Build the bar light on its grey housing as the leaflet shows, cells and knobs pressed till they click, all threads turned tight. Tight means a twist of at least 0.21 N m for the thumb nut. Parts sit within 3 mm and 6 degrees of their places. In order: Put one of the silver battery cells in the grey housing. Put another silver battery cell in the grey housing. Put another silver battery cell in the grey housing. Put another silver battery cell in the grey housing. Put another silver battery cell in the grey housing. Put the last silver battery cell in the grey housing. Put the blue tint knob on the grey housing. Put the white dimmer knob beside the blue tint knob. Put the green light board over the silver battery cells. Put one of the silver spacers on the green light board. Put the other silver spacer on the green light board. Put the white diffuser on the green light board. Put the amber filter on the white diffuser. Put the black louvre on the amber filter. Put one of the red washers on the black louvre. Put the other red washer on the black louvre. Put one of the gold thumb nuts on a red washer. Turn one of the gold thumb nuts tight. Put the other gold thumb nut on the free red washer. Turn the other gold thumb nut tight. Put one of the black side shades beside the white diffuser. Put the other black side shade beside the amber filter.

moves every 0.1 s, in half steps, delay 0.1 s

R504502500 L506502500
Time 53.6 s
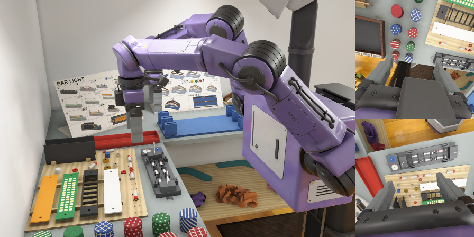C521 R478616577500600500524500403094e540534523 L470601477500600500476500597094e547545435

Re481504511
Re489498523
Re496492536 L506502498
R501502484 L511502487
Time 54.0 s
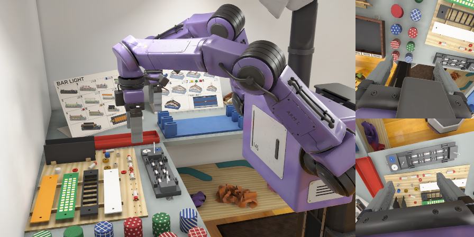C521 R478615577500600500524500403094e541533524 L470601477500600500476500597094e547545435

R496502458 L518504471
R492502423 L527504447
R488502393 L534506428
R485502373e508506472 L541506412
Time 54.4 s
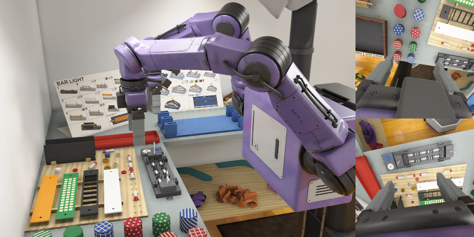C521 R477616570500600500523500403094e545532524 L472602472500600499476501597094e549543432

R484504363e511500489 L543508406
R482504361e508496504 L545508406
R482504361e497496512 L545508408
R480504359e483496521 L545506406
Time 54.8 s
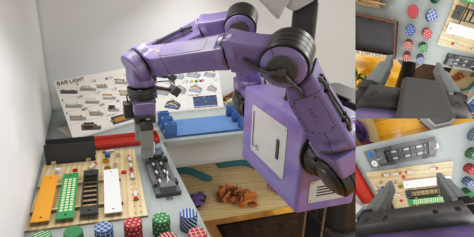C521 R474616547500600501523501403094e551531520 L479603457500600500476500597094e557537421

R480502357e471498526 L545508404
R480502355e456502528 L545506404
R482502357e442506527 L545508406
R483500369e435508524 L541506416
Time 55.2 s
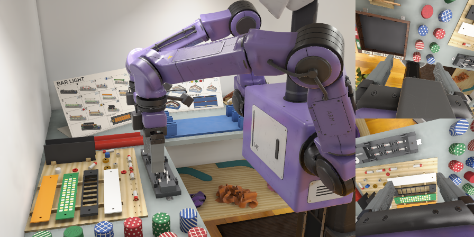C521 R470617523500600501524501403094e553530523 L486604441500600500476500597094e565534409

R486502389e429514514 L536506428
R490502423 L525504449
R494500460
hold
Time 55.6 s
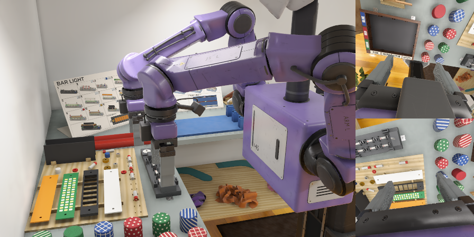C521 R467617505500600500523500403094e548530526 L491605428500600500476500597094e573534399

R502500500
hold
hold
hold
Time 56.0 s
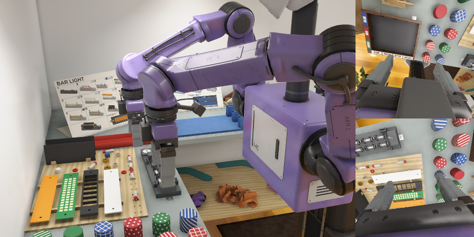C521 R467617505500600500524500403094e548530526 L491605429500600500476500597094e573534399

hold
R506500502 L506500500
L508500502
hold
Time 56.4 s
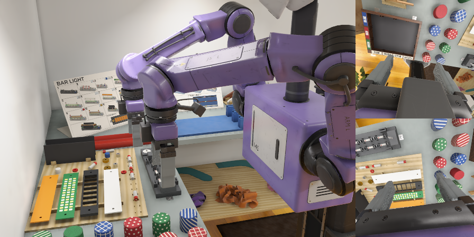C521 R467617505500600500524500403094e548530526 L491605428500600500476500597094e573534399

R506502502
hold
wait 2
R504498502
R504488502e462500494 L504490500e466500498
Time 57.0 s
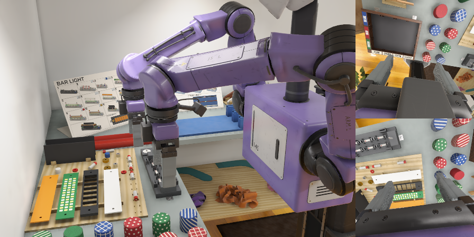C521 R467617505500600500524500403094e548530526 L491605429500600500476500597094e574534399

R504472502e462482494 L504472500e466484498
R504452500e464466494 L504452500e468466500
R504440500e466458494 L504438502e470456504
R504436502e466456494 L504436502e470454506
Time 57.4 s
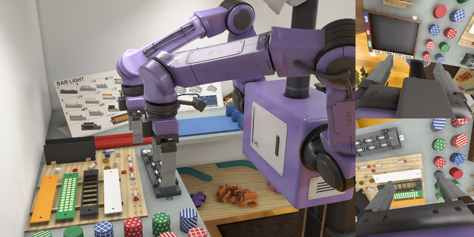C521 R467612505500600500524500403094e549524526 L491599428500600500476500597094e574528399

R504440502e464456494 L504440502e468454506
R504444502e462458494 L504446502e468456504
R504452502e460460492 L502452502e466458504
R504464502e458464492 L502464502e464462502
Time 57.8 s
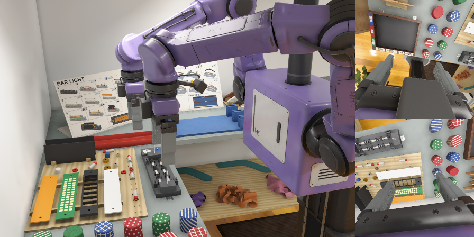C521 R467603505500600500524500403094e549517526 L491590428500600500476500597094e574521399

hold
hold
L504500500
hold
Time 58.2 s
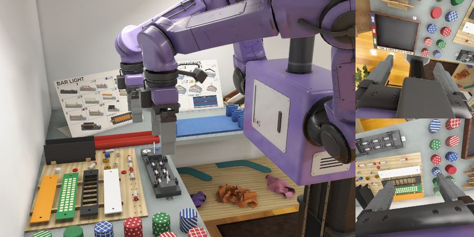C521 R467598505500600500524500403094e548511526 L491586429500600500476500597094e573515399

hold
hold
hold
B500500497
B500500491
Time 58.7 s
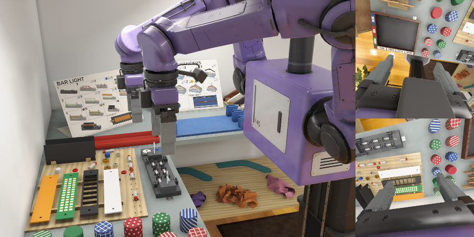C521 R467598505500600500524500403094e548511526 L491586428500600500476500597094e573515399

B500500482
B500500473
L504500506 B500500465
R504502506 B500500457
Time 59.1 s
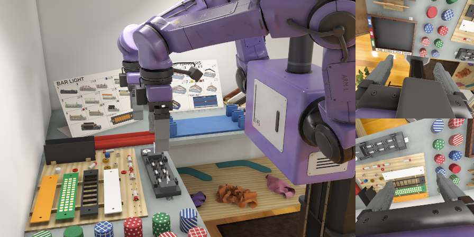C521 R468598512500600500518500402094e550511528 L488586434500600500482500598094e569515400

B500500450
B500500444
L500500502 B500500438
L488502501 B499500432
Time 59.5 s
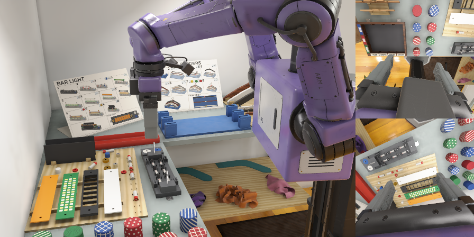C521 R476598532499600500503500400094e555511534 L484585452499600500497500600094e556515405

R478510501 B500500427
B501500423
B501500419
B500500415
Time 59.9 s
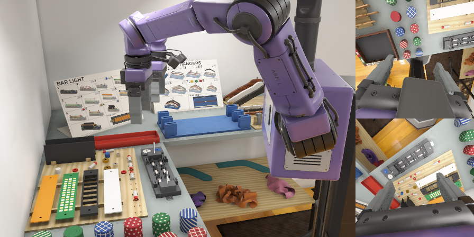C521 R485599559500600500480500402094e563513545 L474587480501600500520500598094e533516420

R514494501 B497500409
B497500407
L504498502 B499500410
B501500412
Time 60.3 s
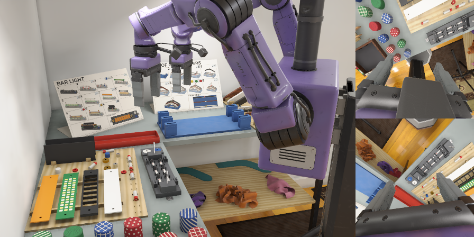C521 R507598582499600500458500409094e576513550 L478585507500600500542500591094e522516434

B501500414
B501500416
L502498498 B501500419
B501500423
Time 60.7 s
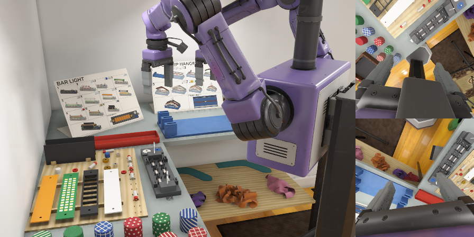C521 R535598604500600500435500424094e596513554 L487586540500600500565500576094e509516460

B500500427
B500500433
B500500438
R498498498 B500500445
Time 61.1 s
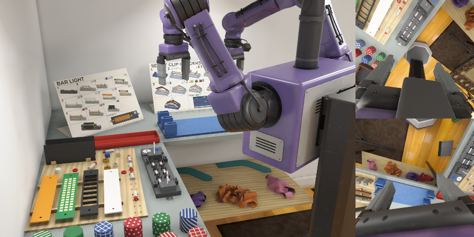C521 R557598613499600500423500437094e606513553 L498586558500600500577500564094e505516474

B500500452
B501500460
B501500468
R496500500 L496500498 B501499476
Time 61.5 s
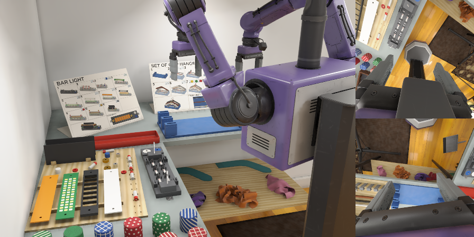C521 R574598617499600500415499448094e615513551 L509585571500600500585500552094e504516487

B500499483
R496500500 L496500498 B500499490
B502499496
B509499499
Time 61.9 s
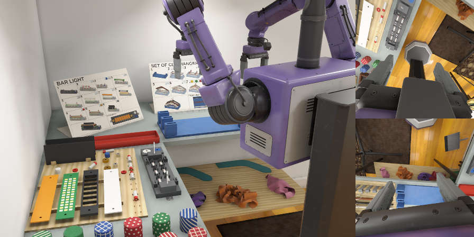C521 R579598618500600500413500452094e618513550 L511586575500600500587500549094e504516492

B520499500
B531500502
R495506510 B542500505
B552500507
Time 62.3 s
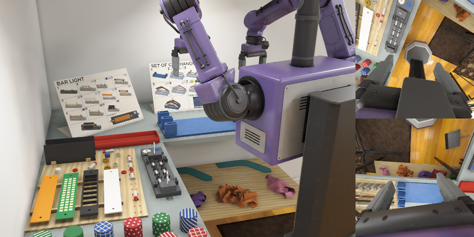C521 R576598625499600501412500452094e616513556 L509585582499600500588500548094e500516499

B558500503
B563500502
B567500501
B569500501
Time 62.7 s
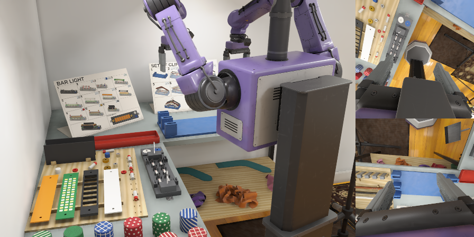C521 R561598651500600500412500452094e600513583 L494586608500600500588500548094e486516525

B570500501
B570500501
B568500500
B564500500
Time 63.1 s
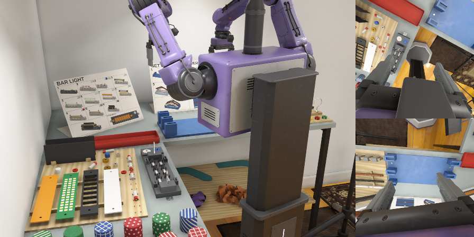C521 R547598676500600500412500452094e586513608 L480586633500600500588500548094e472516551

B559501500
B552501501
B544501499
L502498494 B534500498
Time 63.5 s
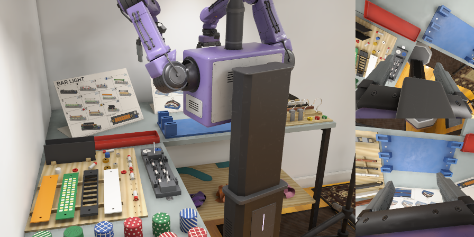C521 R536599696500600500412500452094e575513628 L468586653500600500588500548094e461516570

B524500498
B514500499
B505500501
B500500505
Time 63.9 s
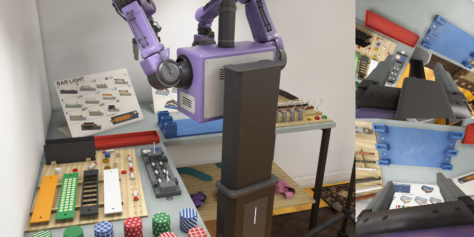C521 R533599702500600500412500452094e572513634 L465586659500600500588500548094e457516576

B499500513
B500500521
B500500530
R496502502 L496502502 B500500537
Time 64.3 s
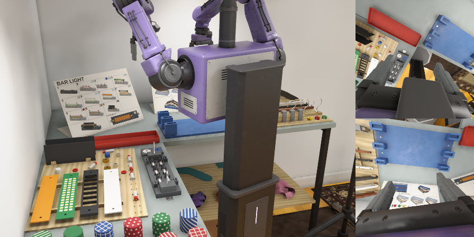C521 R528598700499600500414500448094e570513634 L462585654500600500585500552094e457516573

B500500544
R498498496 B500500551
L500498496 B500500557
B500500563
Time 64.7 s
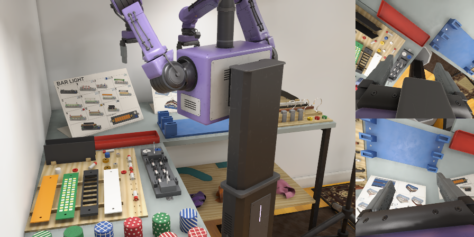C521 R511598696500600500422500437094e562513636 L452586642500600500578500563094e458516561

R498500500 B500500568
B500500574
L500500498 B500499578
B500499581
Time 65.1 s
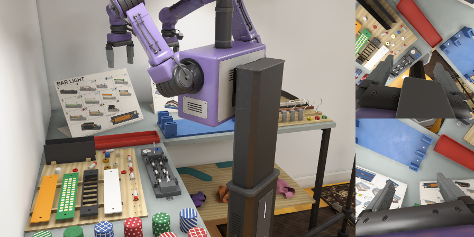C521 R486598686500600500436500423094e550513637 L439586621500600500564500577094e462516543

B500499584
B500499587
B500499588
R519492487 B499499588
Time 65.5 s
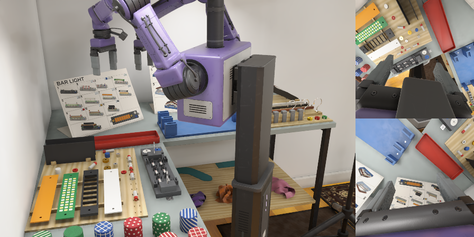C521 R458599668500600499457500410094e537512633 L429586593500600499543500590094e473515521

B500500587
B500500587
B501500586
B501500584
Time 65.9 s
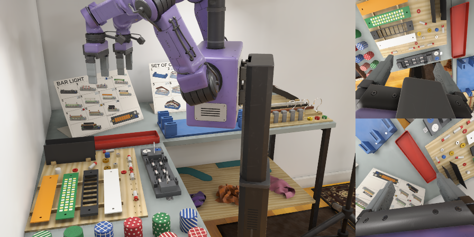C521 R437598637500600500484500401094e520511626 L430586558500600500516500599094e494515498

L504500498 B501500580
B500500577
B500500572
R494504504 B500500567
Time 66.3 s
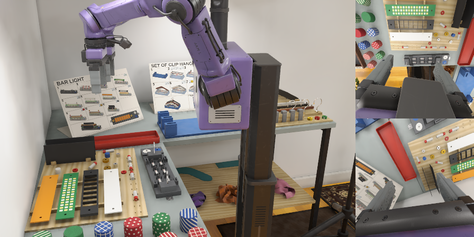C521 R428597613499600500504500400094e510512620 L437585533499600500496500600094e506515490

L484506505 B500500561
B501500556
B501500550
B501500544
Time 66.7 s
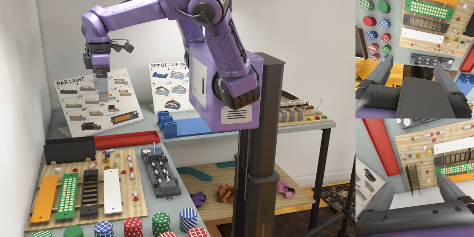C521 R420599590500600500523500403094e497513609 L444586513500600500477500597094e522516483

L510496501500500502500 B500500536
R508496504 B500500528
L500498506 B500500520
B501500513
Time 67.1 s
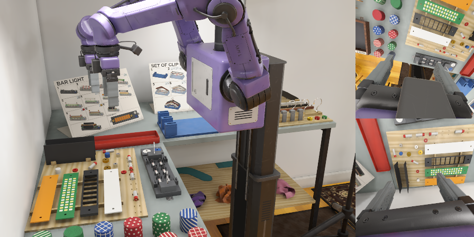C521 R421598578500600500531500405094e494513604 L451585504499600500469500595094e530516481

R496502504
hold
L502500500
hold
